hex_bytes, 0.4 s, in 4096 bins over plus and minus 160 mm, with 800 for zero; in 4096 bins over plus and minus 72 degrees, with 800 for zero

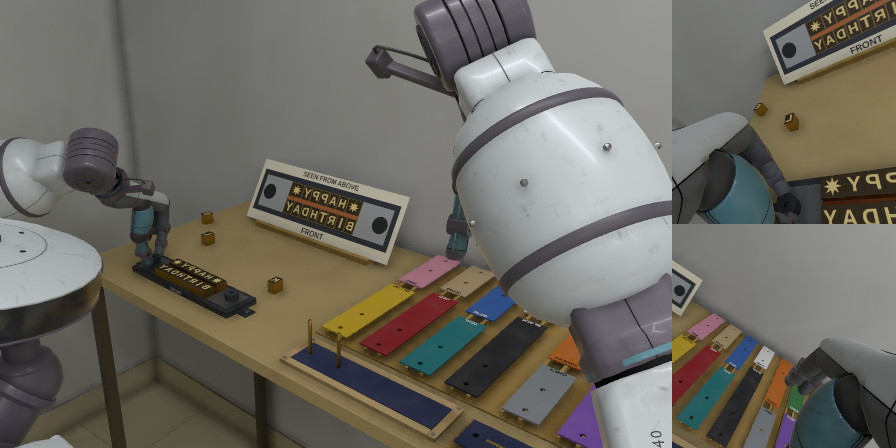R 176 275 670, 0 100 0, 64 0 77, 119, tips 21 -14 152, 30 130 154, 6 130 155. L -351 527 1125, 0 100 2, -25 2 -97, 8, tips 22 -38 153, 23 -78 155, 9 -54 92. Base. Camera 562, 0 38 92, 100 -1 0

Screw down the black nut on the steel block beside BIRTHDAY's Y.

8008008008008008000008008008008008008008008008007FD7F07FE7FF815C26FFF7F67EA80080181C7FD8017FB7CB800800800
